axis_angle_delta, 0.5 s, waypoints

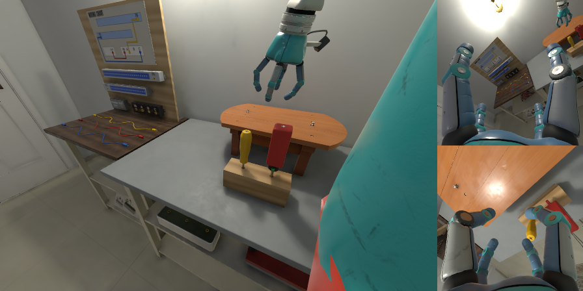R 296 -470 287, 21 -16 -96, -19 96 -20, 62, tips 0 -38 123, 38 0 123, 0 38 123, -38 0 123. L 450 348 578, 34 -94 -7, -94 -34 5, 126, tips 0 73 123, 73 0 123, 0 -73 123, -73 0 123. Base. Head -49 31. Camera 135 -67 367, 56 -64 -52, -75 -66 0

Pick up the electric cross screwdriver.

right position: -7.2 6.4 -3.1; rotation: 0.54 0.81 0.21 16.3; gripper: 6.2; thumb: 0.0 0.0 0.0; index: 0.0 0.0 0.0; middle: 0.0 0.0 0.0; ring: 0.0 0.0 0.0
left position: 0.0 0.0 0.0
base: 0.0 0.0 0.0
